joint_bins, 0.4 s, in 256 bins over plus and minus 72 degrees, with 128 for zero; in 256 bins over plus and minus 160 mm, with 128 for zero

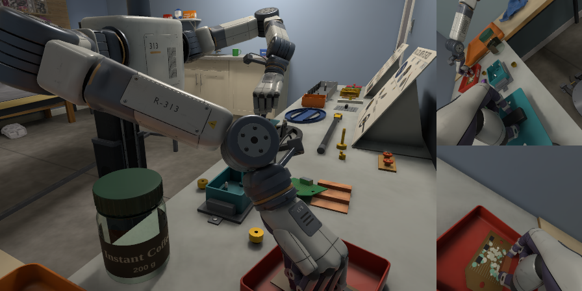R joints 96 52 -118 77 66 -42 58, 679 -404 24, 0 0 -100, 96 -27 0, 14, tips 15 26 124, 15 66 125, 6 45 62, -10 43 56, -22 41 51. L joints 113 46 -119 118 -59 40 143, 429 79 123, 0 0 -100, 0 100 0, 9, tips 15 -30 124, 15 -63 125, 7 -45 62, -11 -43 56, -22 -41 51. Torso joints 731. Camera 708 -724 354, -44 82 -35, 88 47 -1

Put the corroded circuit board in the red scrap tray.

128 128 128 128 128 128 127 0 128 128 128 128 128 128 128 128 128 128 128 128 128 128 128 128 128 128 128 128 128 128 0 128 128 128 128 128 128 128 128 128 128 128 128 128 128 128 128
